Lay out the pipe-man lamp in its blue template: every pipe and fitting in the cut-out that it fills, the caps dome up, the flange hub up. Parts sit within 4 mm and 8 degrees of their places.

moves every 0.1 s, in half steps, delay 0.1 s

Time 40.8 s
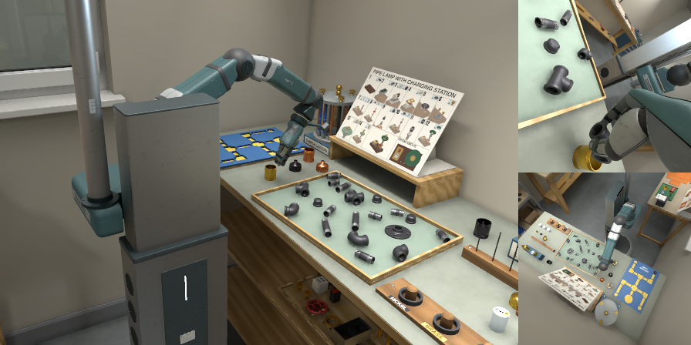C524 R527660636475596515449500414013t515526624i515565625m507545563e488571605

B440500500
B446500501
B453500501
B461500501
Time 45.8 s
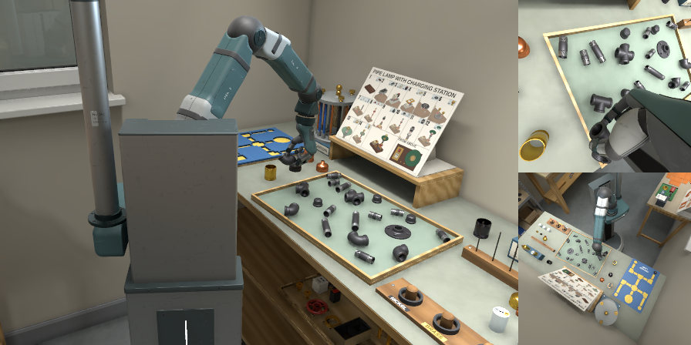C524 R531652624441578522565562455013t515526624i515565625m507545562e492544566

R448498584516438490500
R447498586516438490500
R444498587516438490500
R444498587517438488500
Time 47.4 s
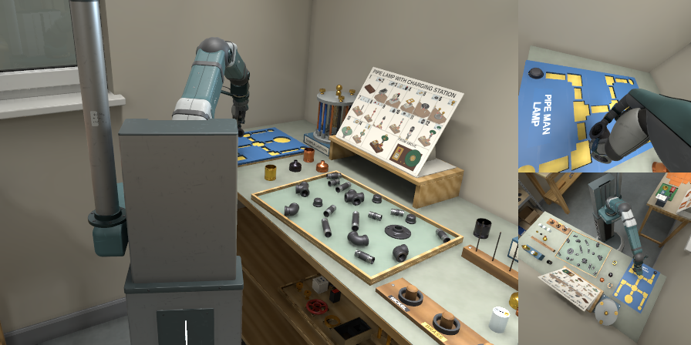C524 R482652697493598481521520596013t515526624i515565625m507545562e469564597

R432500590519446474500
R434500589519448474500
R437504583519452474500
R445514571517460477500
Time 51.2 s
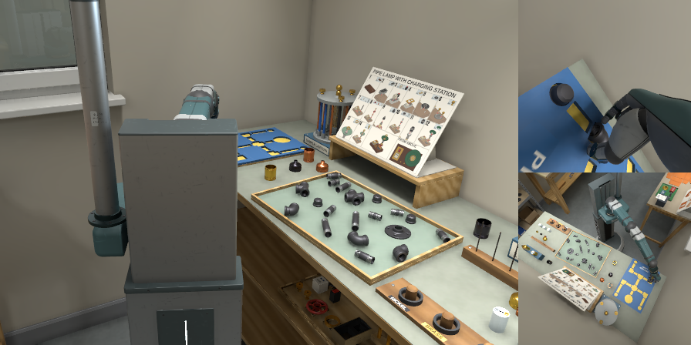C524 R457674731531594514458500591025t515519624i515575626m507543569e457605612

Rm500501503
hold
R500494500
R500474500
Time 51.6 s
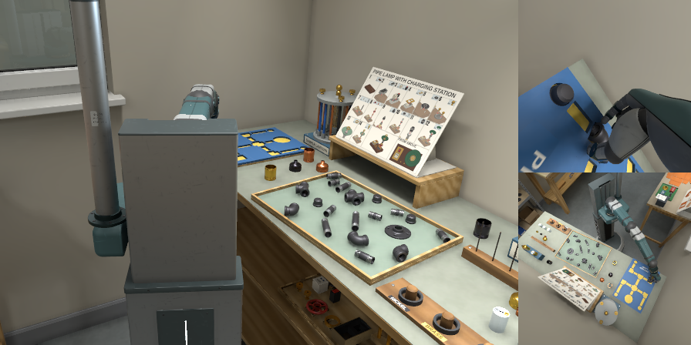C524 R457674731531594514458500591025t515519624i515574626m507544574e457605612

R502450496
R514434480499504502500
R529436461500508504500
R547458436499514506500
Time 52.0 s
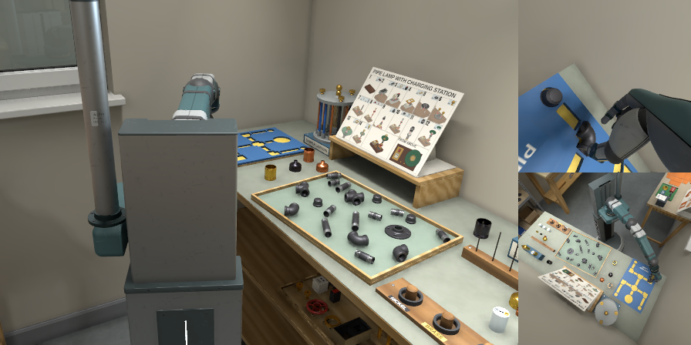C524 R459664728531594514460500592025t515519624i515574626m507544574e458595611

R559484417499516506500
R567498408497518507500
R568500406497520507500
R568502406497520507500
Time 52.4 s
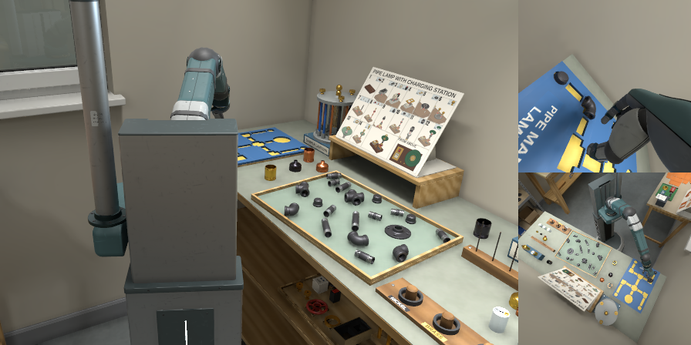C524 R471660711528596510471498596025t515519624i515574626m507544574e462571602

R568502406497522507500
R570502407497522507500
R570502407498522508500
R570502407498524508500
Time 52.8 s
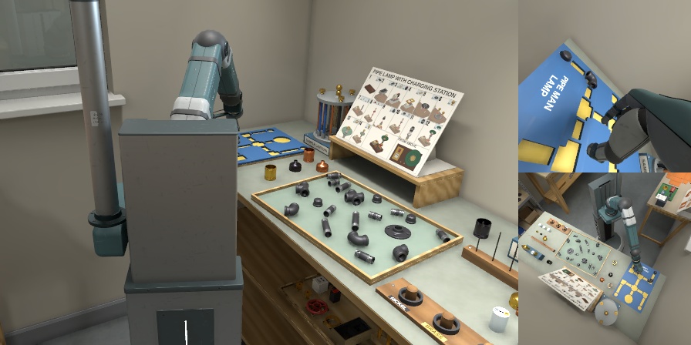C524 R485660691524597505487498599025t515519624i515574626m507544574e468557592

R572500408498524508500
R573500406499524506500
R573500406499526506500
R570500407498526508500
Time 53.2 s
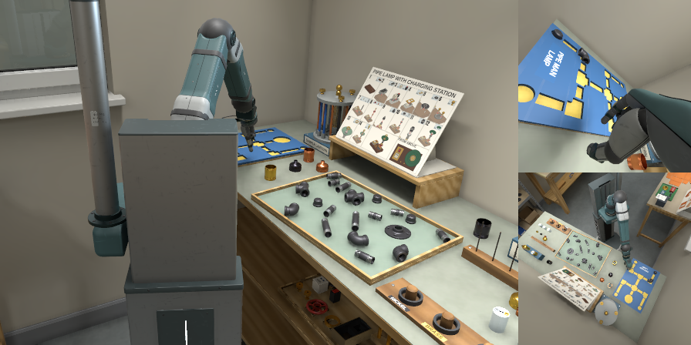C524 R499660671519598502505497600025t515519624i515574626m507544574e473548582

R570500407498528508500
R573502406499528506500
R573500406499530506500
R573500406501530507500
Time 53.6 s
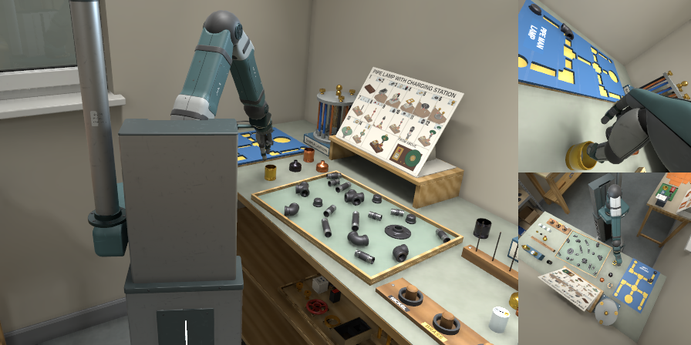C524 R513660651514599499526498597025t515519624i515574626m507544574e478542573

R573500406502532505500
R573500406501532507500
R573500406501532507500
R573500404502534505500
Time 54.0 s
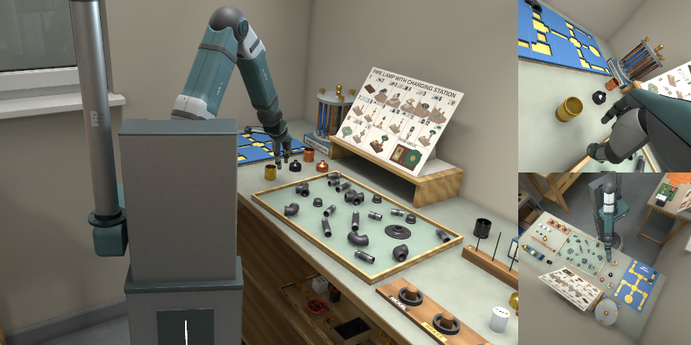C524 R527660632508600498548498588025t515519624i515574626m507544574e482538564

R572500403502534505500
R571500405502534505500
R569500409502534505500
R563500417502530505500
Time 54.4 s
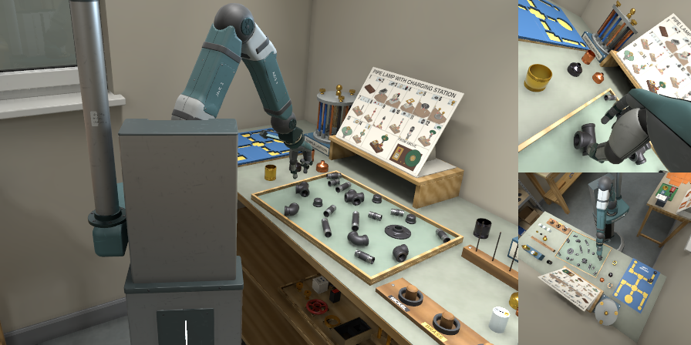C524 R541660613503600498568499573025t515519624i515574626m507544574e486536556

R555500424501528503500
R548500434501524503500
R541500446501520503500
R526500468
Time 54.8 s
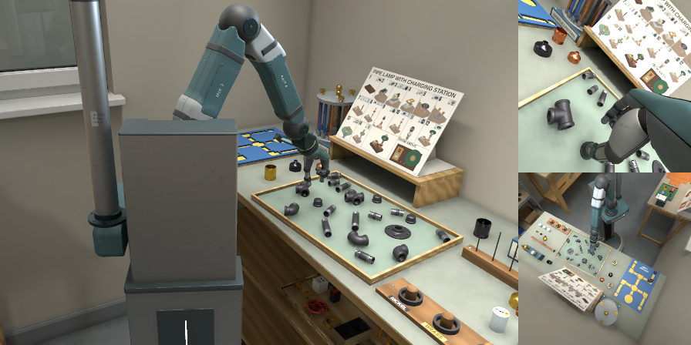C524 R551660599500600500581500558025t515519624i515574626m507544574e489535550

hold
hold
hold
hold
R498522495500502500500
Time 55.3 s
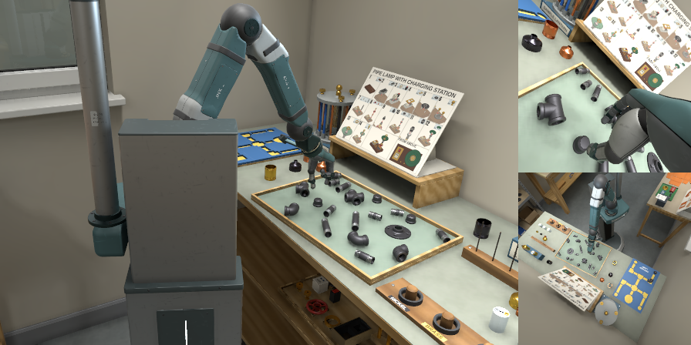C524 R554660596500600500583500556025t515519624i515574626m507544574e490535549

R498546490
R499556493
R501552498
R500542500
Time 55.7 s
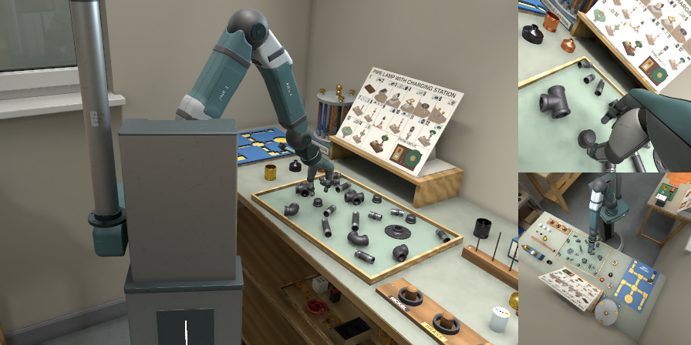C524 R553668595500600500583501555025t515519624i515574626m507544574e495539552

R500532500
R500518500
hold
hold
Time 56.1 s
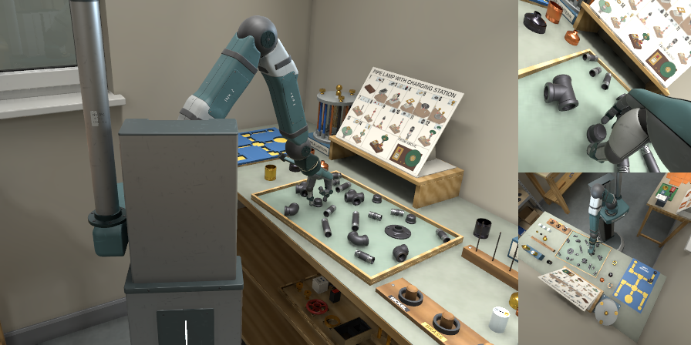C524 R553675595500600500583501555025t515519624i515574626m507544574e500543555

hold
Rt500505500i500494500
hold
Ri500494500
Rt500504500i500494500
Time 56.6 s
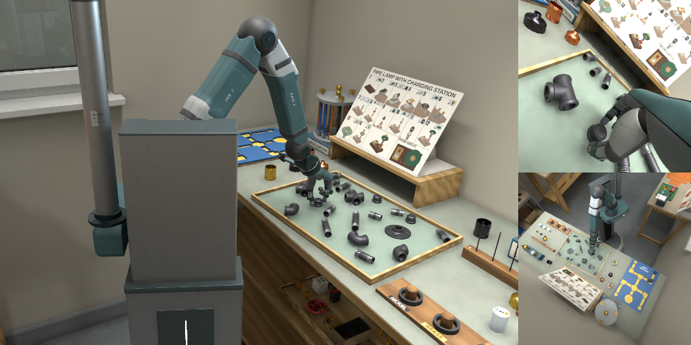C524 R553675595500600500583500555020t515522624i515570626m507544574e500543555

Rt500504500i500494500
Rt500504500i500496500
Rt500503499i500496498
Rt500508498i501491497m500500497
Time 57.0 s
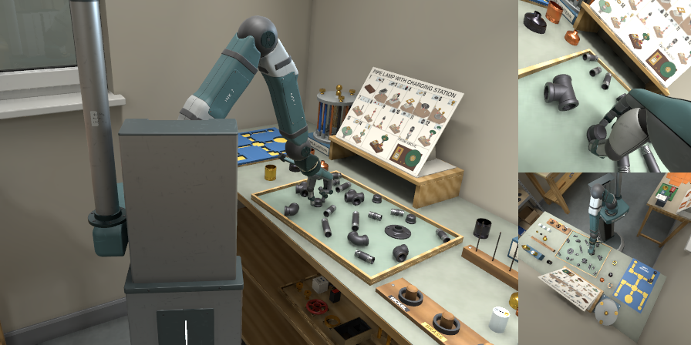C524 R553675595500600500583500555016t515524625i515566626m507544574e500543555

Rt501513497i502486496
Rt501513497m500500497
Rt501514497m500500497
Rm500500497
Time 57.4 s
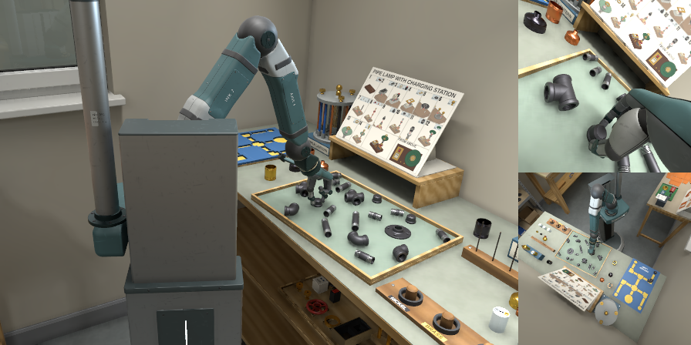C524 R553675595500600500583500555014t515525624i515565625m507544571e500543555

Rm500500497
hold
Rm500500497
R500490500
R500474500
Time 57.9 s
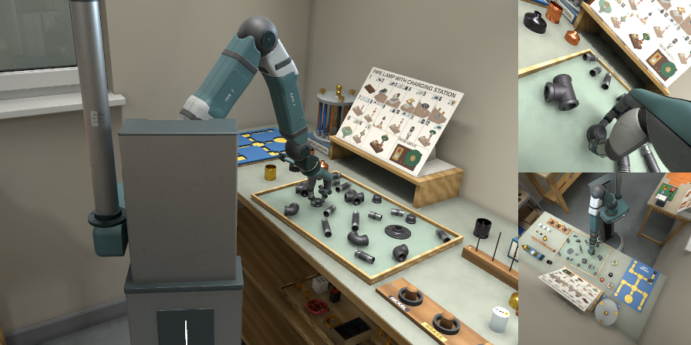C524 R553675595500600500583500555014t515525624i515565625m507544568e500543555

R496454503m500500497
R489440508500498500500
R472440522502494501500
R448456544502486501500
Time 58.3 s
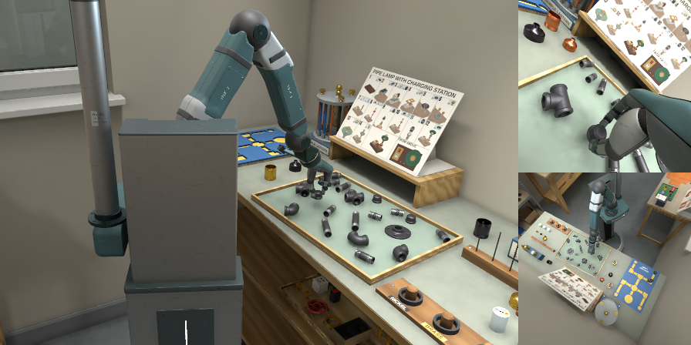C524 R552666595500600500583500556014t515525624i515565625m507544564e494538551

R431476563502482501500
R422490572503480504500
R419498575503478504500
R416500576503478504500
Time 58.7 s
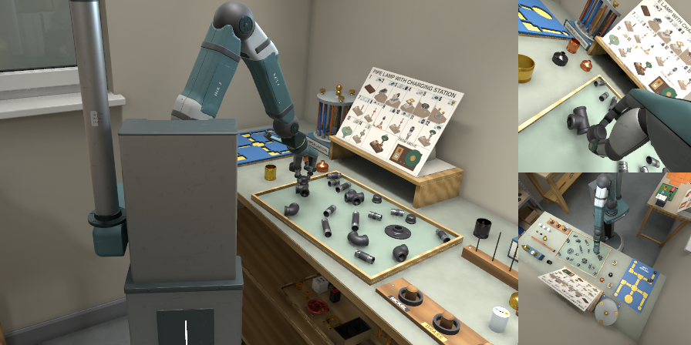C524 R540660607499600501576500565014t515525624i515565625m507544564e485534552

R415500577503478504500
R414500579503478504500
R413502578503478504500
R414502577503478504500
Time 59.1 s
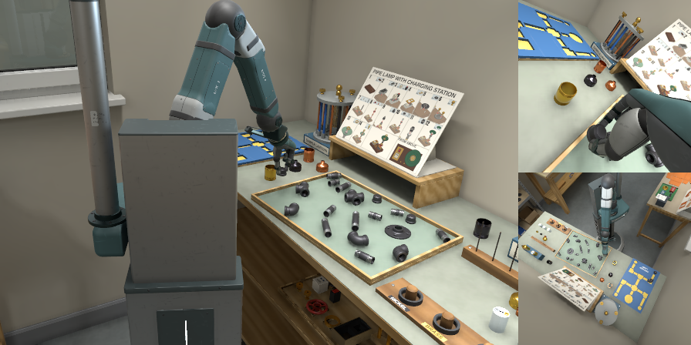C524 R523660622497600502564500577014t515525624i515565625m507544564e480534557

R414500577503478504500
R414500577503480504500
R414500577503480504500
R413500578503480504500
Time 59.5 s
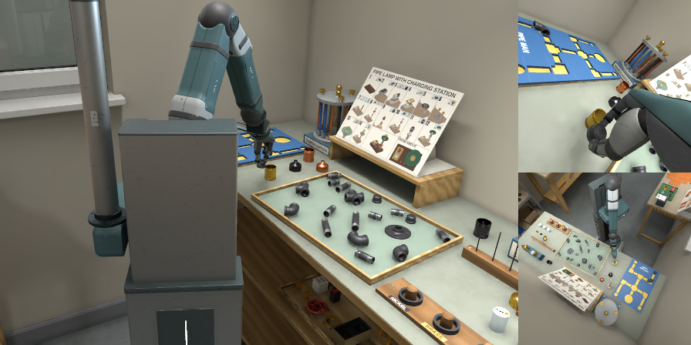C524 R506660637494600503551500586014t515525624i515565625m507544564e475536563

R414502577502482505500
R414500577502484505500
R415500573503484504500
R419500570503484504500
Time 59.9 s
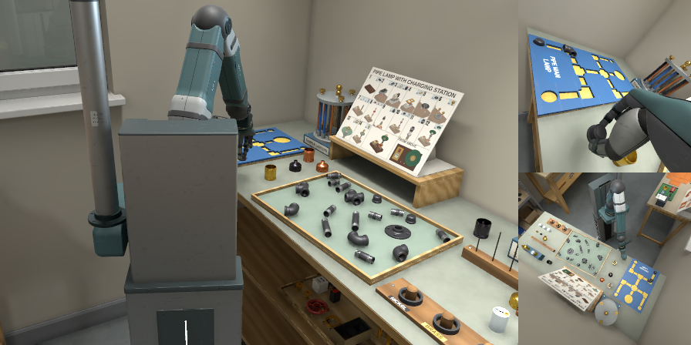C524 R488660653491600503539501592014t515525624i515565625m507544564e470539571

R425500566501486503500
R433500559501488503500
R441500550501492503500
R447500542501494503500
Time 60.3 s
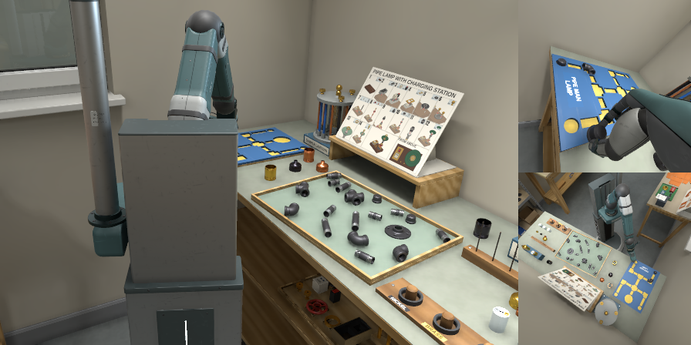C524 R473660666489599502530501596014t515525624i515565625m507544564e465543578

R461500531501494503500
R482500516
hold
hold
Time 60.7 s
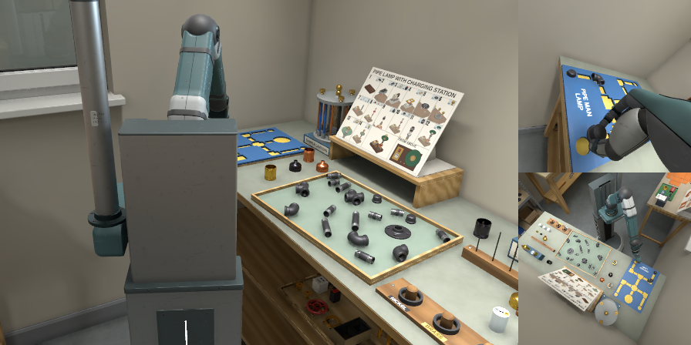C524 R465660673488599502526501597014t515525624i515565625m507544564e463546581

R498498499502488492500
R497498501502474481500
R498500499502468477500
R498500499502468477500
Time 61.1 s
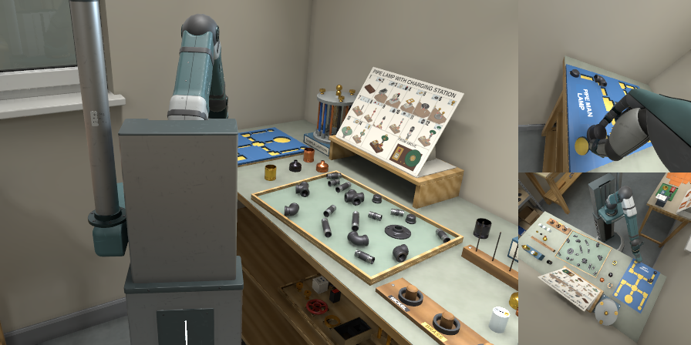C524 R465660673494600502517499599014t515525624i515565625m507544564e462545581

R496500498502470477500
R496500498503472479500
R498500499502482486500
hold
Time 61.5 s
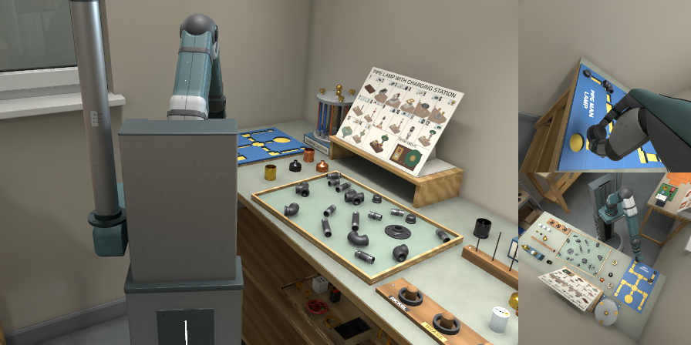C524 R465660673510599505494496600014t515525624i515565625m507544564e462545581

hold
hold
R500498500498512508500
R502498501499522517500
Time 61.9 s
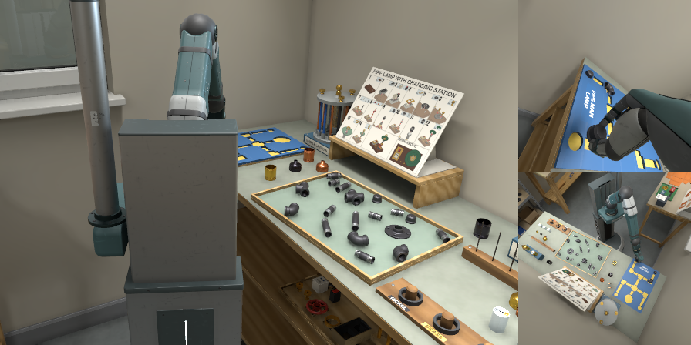C524 R466660673512599505491496600014t515525624i515565625m507544564e461545581

R504500502499528522500
R504504500499528522500
R503508499497528521500
R503514499497528521500
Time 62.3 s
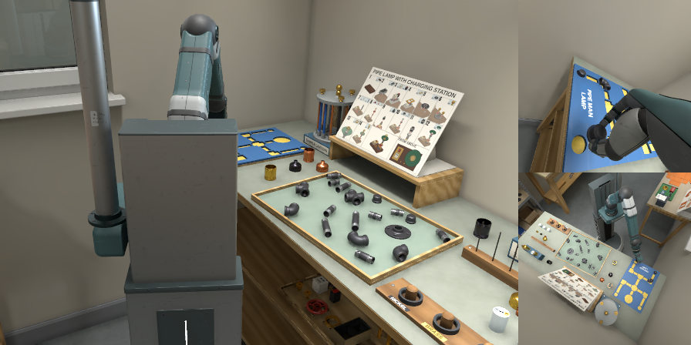C524 R465660673499600503510497599014t515525624i515565625m507544564e462545581

R503528499499524517500
R503540499499516513500
R503542499499508506500
R502538501
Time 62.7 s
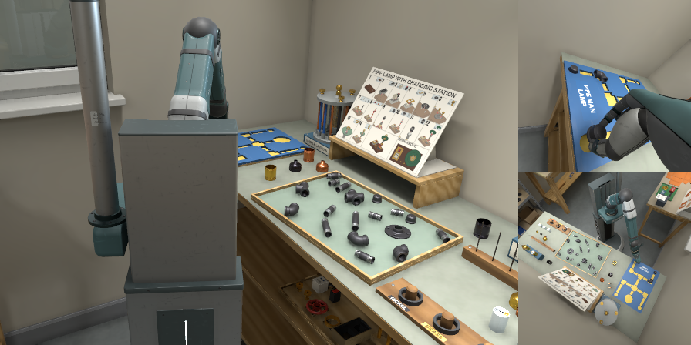C524 R465666673487599502527501596014t515525624i515565625m507544564e463548584

R501530498
R500522500
R500512500500500500500
hold
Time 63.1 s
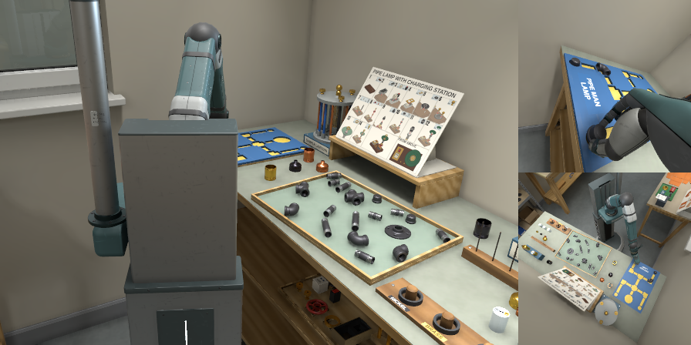C524 R465673673486599503528501596014t515525624i515565625m507544564e463552588

R503500499
R505500498
R503500499501498498500
R500500500500494496500
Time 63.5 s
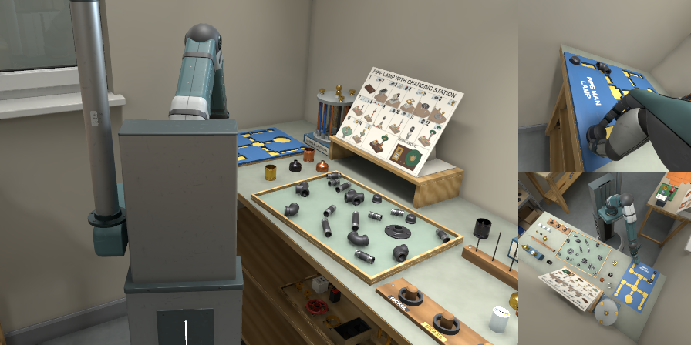C524 R466673673486599503528501596014t515525624i515565625m507544564e464552588

R498502499497488492500
R498504499498484490500
R499502502500488491500
hold
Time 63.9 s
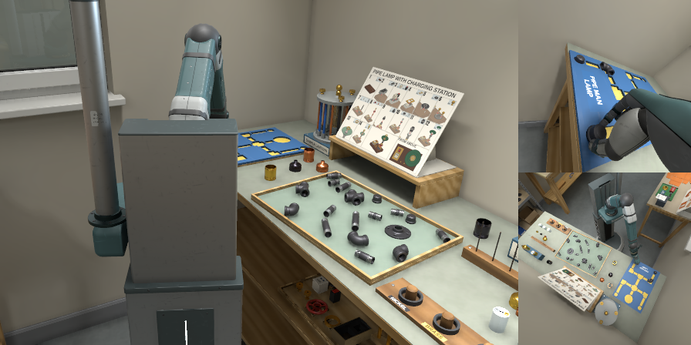C524 R466674672491600501521501598014t515525624i515565625m507544564e463553589

hold
hold
Rt500507499i501494499
Rt501500500i500499500
Rt500498500i500502500
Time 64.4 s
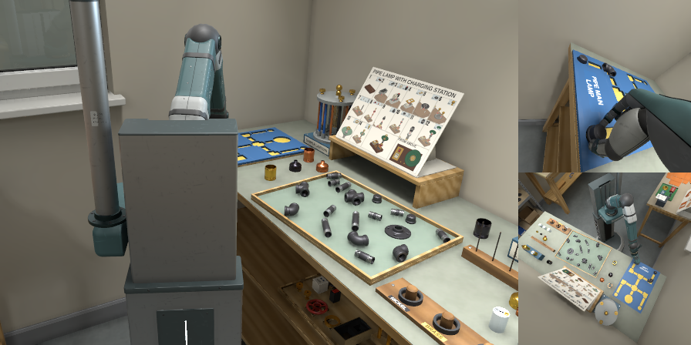C524 R466674673493600501518500598014t515525624i515565626m507544564e463553589

Rt500496500i500504500
Rt500490500i500512500m500499503
Rt500489500i500513500m500500506
Rt500493500i500509500m500499507
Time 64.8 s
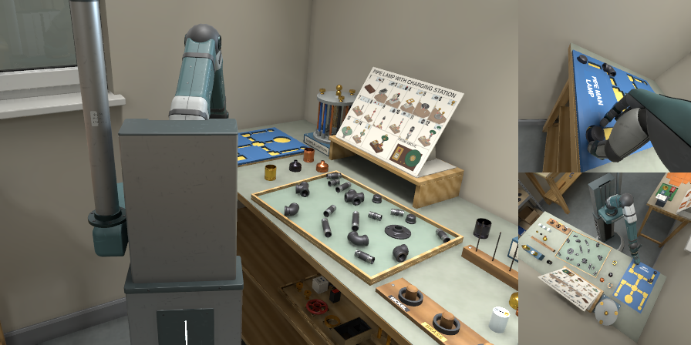C524 R466674673493600501519500598022t515521625i515571626m507544564e463553589

Rt500498500m499500506
Rm499500505
hold
hold
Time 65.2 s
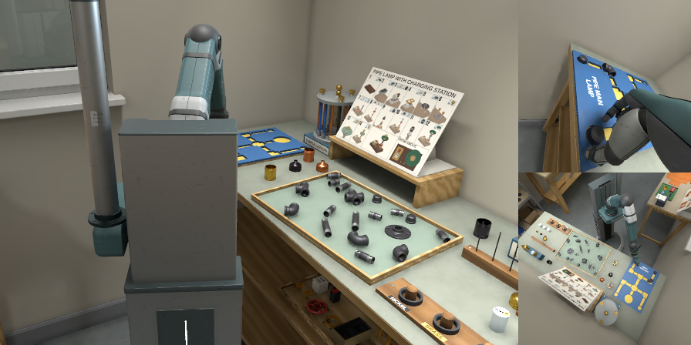C524 R466674673493600501519500598032t515514625i515579626m506543572e463553589

R500498500m500500501
R500484500
R500462500
R511444494500502500500
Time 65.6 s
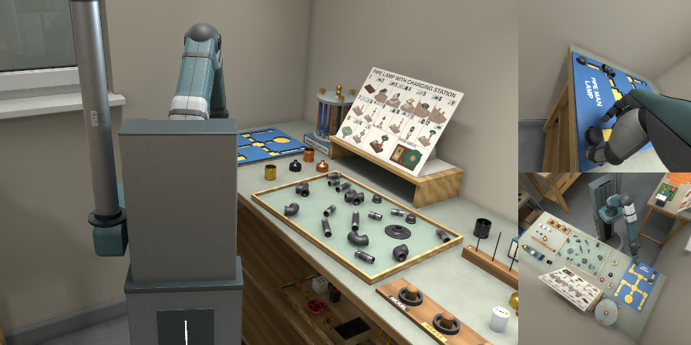C524 R466672673493600501519500598032t515514625i515579626m506543574e463552588

R530434488499508502500
R555446477499514502500
R584472466501520503500
R600492461501524503500
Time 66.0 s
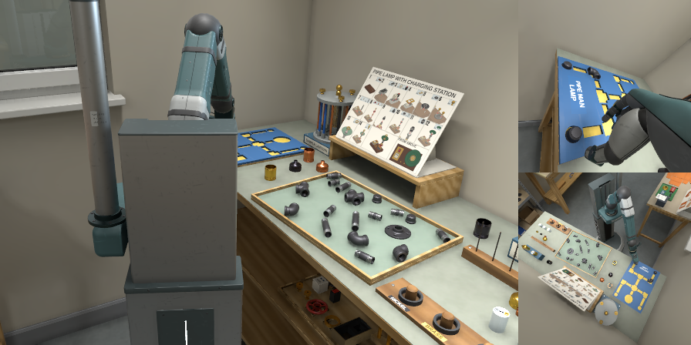C524 R474660669492600502526500597032t515514625i515579626m506543574e465545580

R605500459501526503500
R608502458501526503500
R610500459502526501500
R608500458502526501500
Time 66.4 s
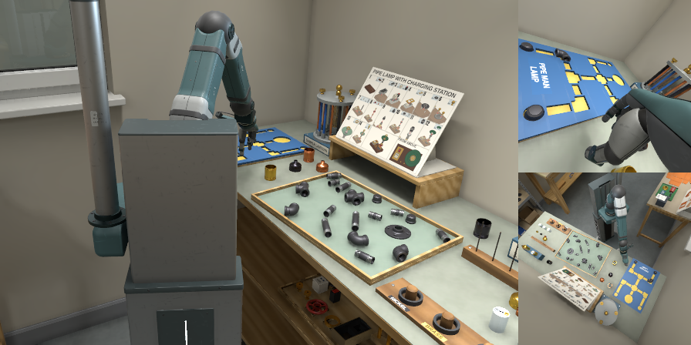C524 R496660661491599505544500590032t515514625i515579626m506543574e472543576

R608500458501526503500
R609500456501526503500
R609500456501526503500
R609500456502526501500
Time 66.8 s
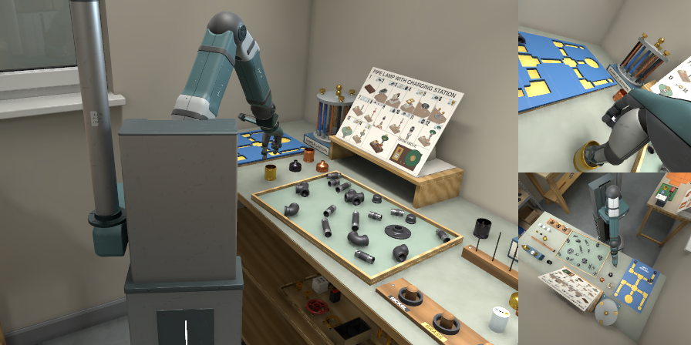C524 R518660653490599507560500580032t515514625i515579626m506543574e480542572

R609500456502526501500
R609500456502524501500
R609500456502524501500
R604500456502524501500
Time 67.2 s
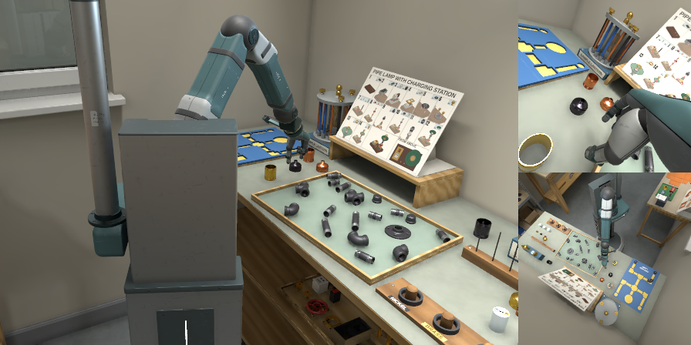C524 R540660644490599510574500567032t515514625i515579626m506543574e489544569

R601500459502524501500
R594500460502520501500
R585500465502518501500
R574500468502516501500
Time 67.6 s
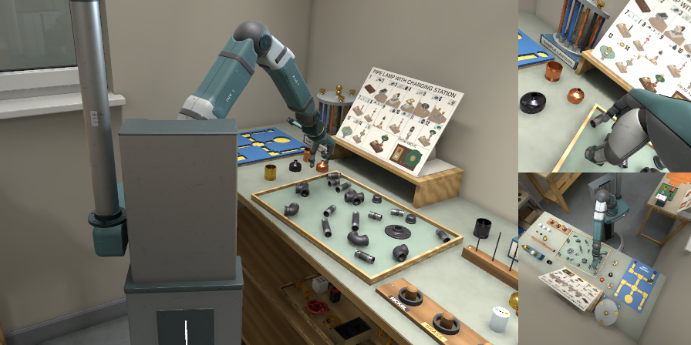C524 R560660636491599513584500554032t515514625i515579626m506543574e497547567

R564500472502514501500
R547500480501508498500
R523500489
hold
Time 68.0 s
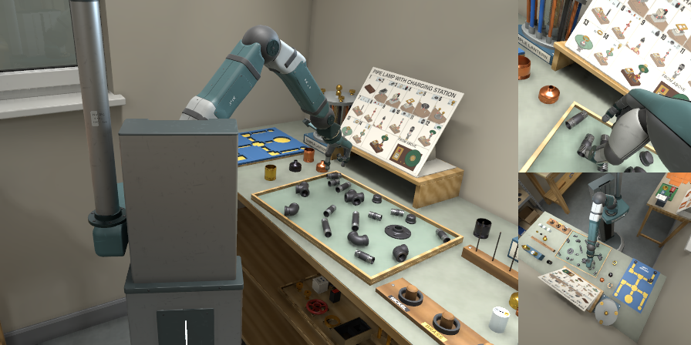C524 R572660632492599515588500547032t515514625i515579626m506543574e502549565

hold
hold
R498526499500502500500
R497550501
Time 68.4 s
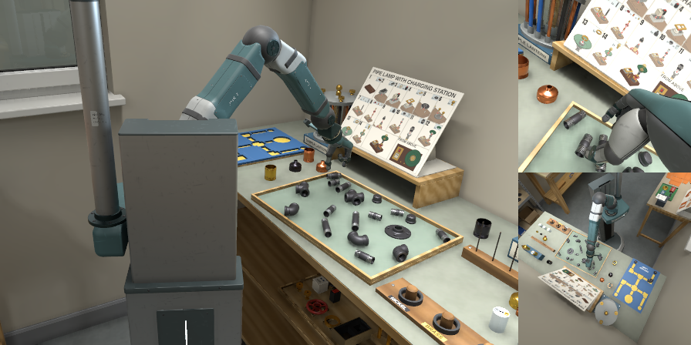C524 R572660632493599515588500547032t515514625i515579626m506543574e503549565

R497560501
R500554500500500500500
R498544499
R500534500
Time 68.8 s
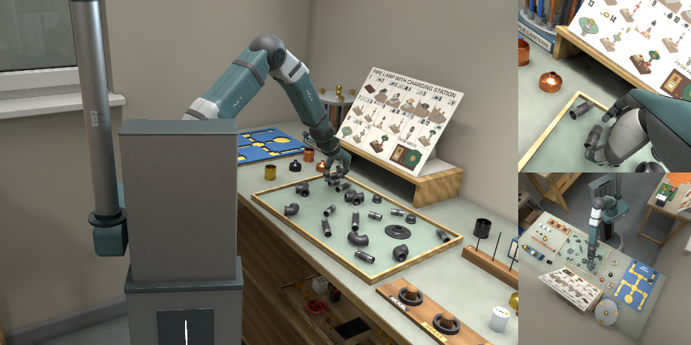C524 R572672632492599515589500547032t515514625i515579626m506543574e507555568

R500518500
hold
hold
R500500500
hold
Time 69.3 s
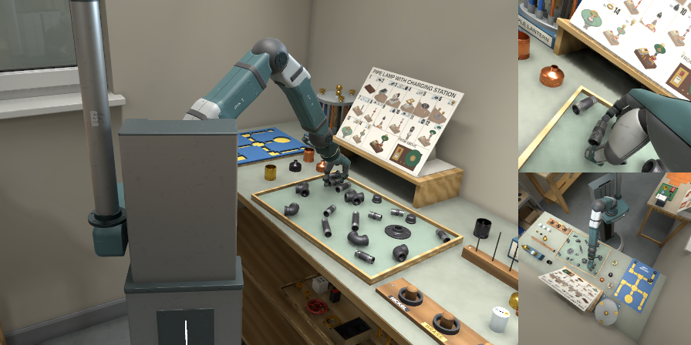C524 R572675632492599515589500547032t515514625i515579626m506543574e508558570

Rt500505500i500495500
hold
Rt500505500i500494500
Rt500505500i500493500
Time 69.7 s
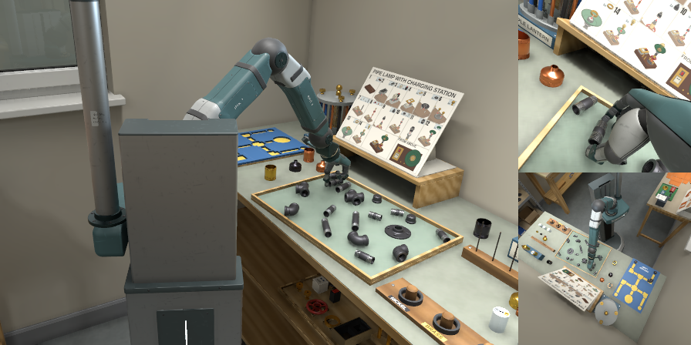C524 R572676632492599515589500547027t515517625i515576626m506543574e508558570

Rt500505500i500493500
Rt500504500i500493500
Rt500505500i500493500
Rt500505500i500493500
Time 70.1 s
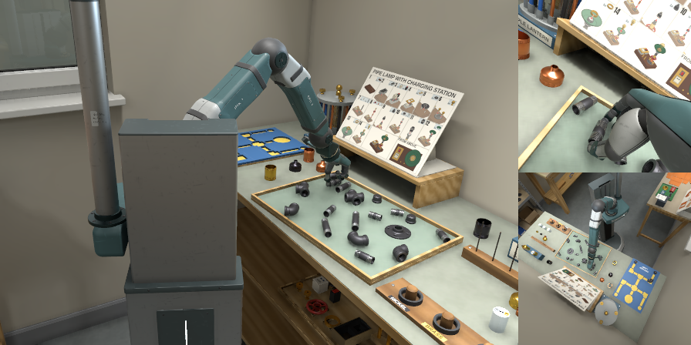C524 R572676632492599515589500547019t516522625i515569626m506543574e508558570

Rt500504499i500495499
Rt500508498i501491497m500500498
Rt501513496i502487495m500500497
Rt501514497m500500497
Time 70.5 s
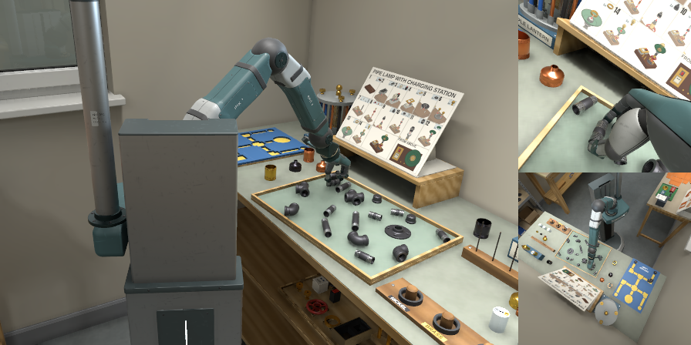C524 R572676632492599515589500547015t515524625i515565626m506543574e508558570

Rt501514497i502488497m500500497
Rm500500497
Rm500500497
Rm500500497
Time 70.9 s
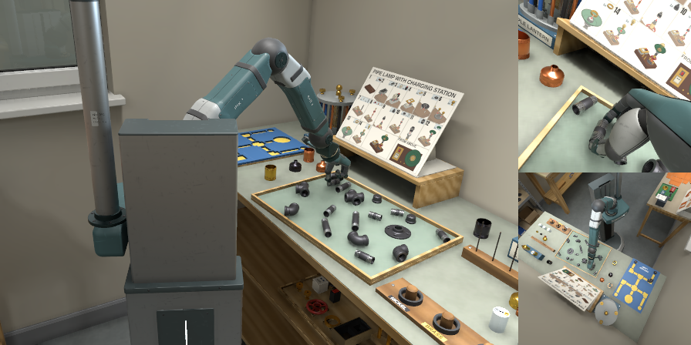C524 R572676632492599515589500547013t516526624i516564625m506544570e508558570

hold
R500490500m500500497
R500472500
R496452503500498500500m500500497
